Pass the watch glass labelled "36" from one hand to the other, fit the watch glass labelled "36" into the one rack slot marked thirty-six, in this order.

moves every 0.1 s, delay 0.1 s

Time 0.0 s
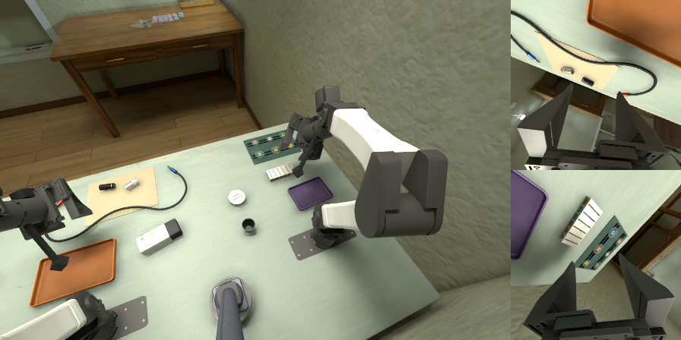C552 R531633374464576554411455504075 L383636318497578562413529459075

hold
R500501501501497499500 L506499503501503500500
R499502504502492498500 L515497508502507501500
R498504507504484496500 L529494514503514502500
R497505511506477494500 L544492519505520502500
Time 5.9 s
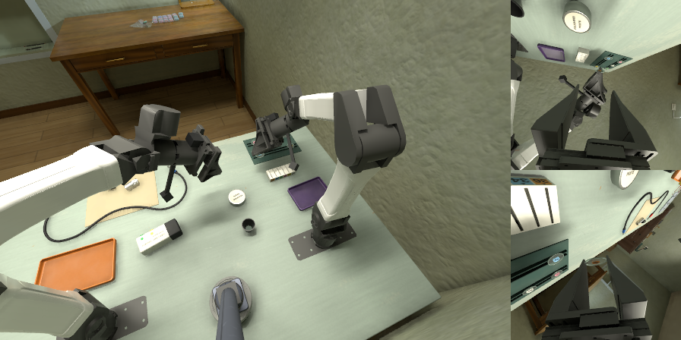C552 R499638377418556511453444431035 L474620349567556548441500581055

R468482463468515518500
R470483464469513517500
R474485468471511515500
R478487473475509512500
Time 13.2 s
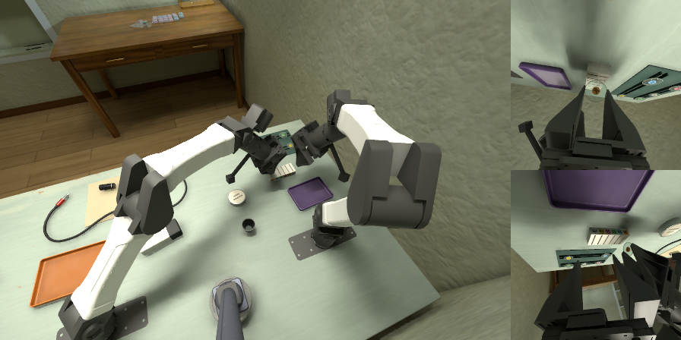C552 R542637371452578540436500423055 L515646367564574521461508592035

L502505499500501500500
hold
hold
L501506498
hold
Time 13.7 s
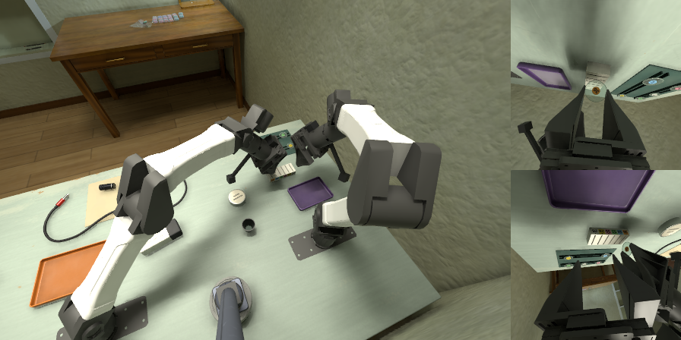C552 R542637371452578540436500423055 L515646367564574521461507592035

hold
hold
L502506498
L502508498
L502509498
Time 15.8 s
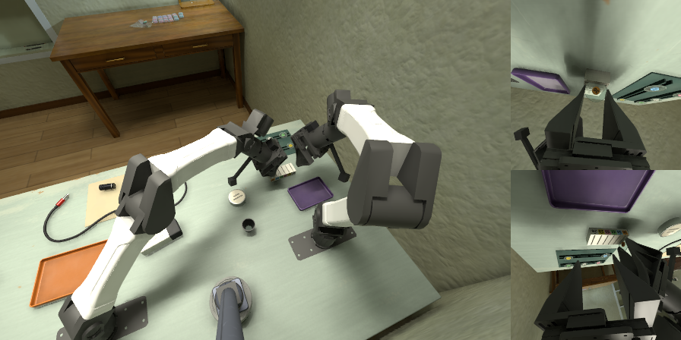C552 R542637371452579540436500423055 L516651367564574521461507592035

hold
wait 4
L502505498499501500514
hold
L503504497
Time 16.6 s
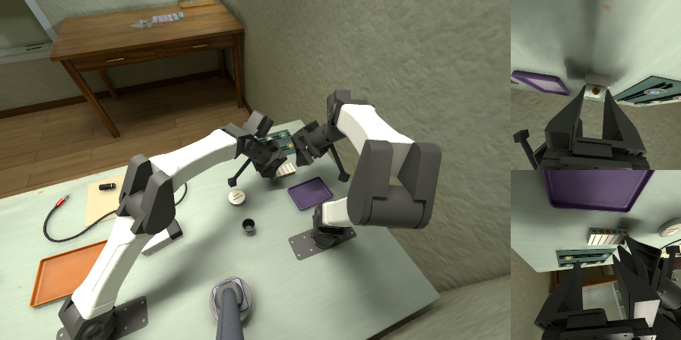C552 R542637371452579540436500423055 L515652367564574521461508592037

hold
L500501498
L497496496
L493486492
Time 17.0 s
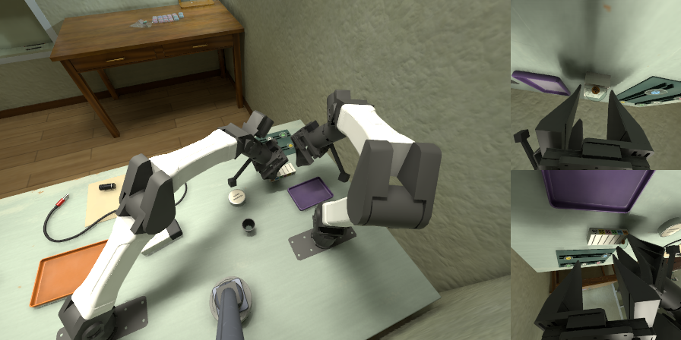C552 R542637371452579540436500423055 L515652367564574521461508592049

L486474489
L477464488
L468459487501500500500
L464461487
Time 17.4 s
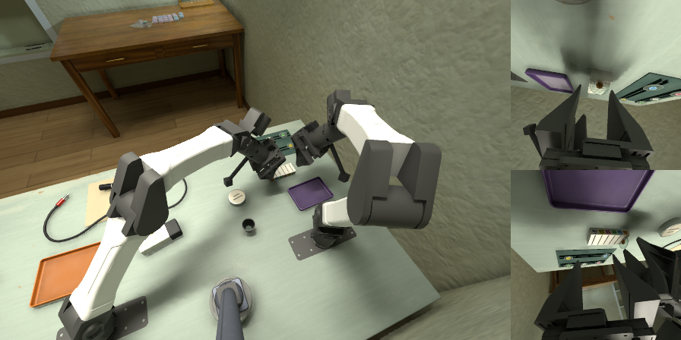C552 R542637371452579540436500423055 L511646364564575519462509592049

L465468487
L471477488
L478484490
L486489492
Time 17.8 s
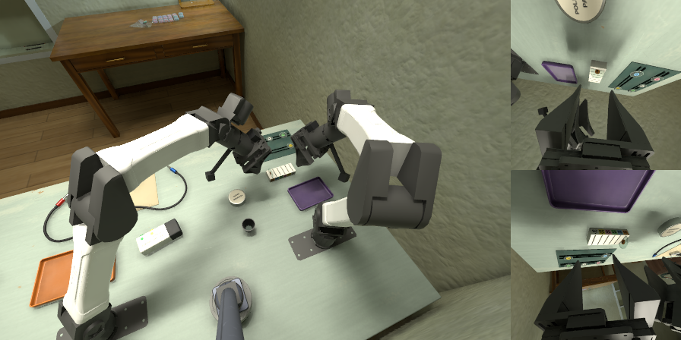C552 R542637371452579540436500423055 L500634360564574520462507592049

L492493496
hold
L498497499
hold
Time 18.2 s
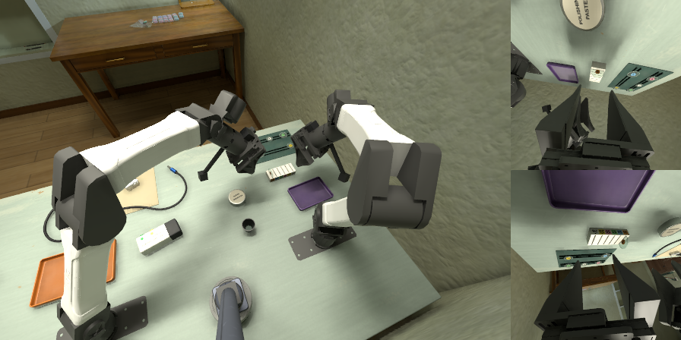C552 R542637371452579540436500423055 L497632359563575520462508592049

hold
hold
hold
hold
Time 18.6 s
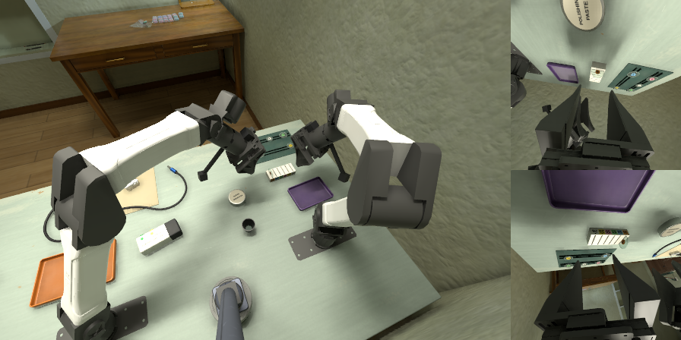C552 R542637371452579540436500423055 L497632359563575520462508592049

hold
hold
hold
hold
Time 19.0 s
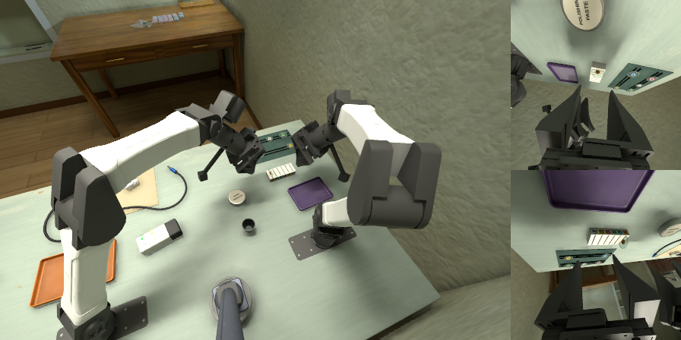C552 R542637371452579540436500423055 L497632359563575520462508592049

done
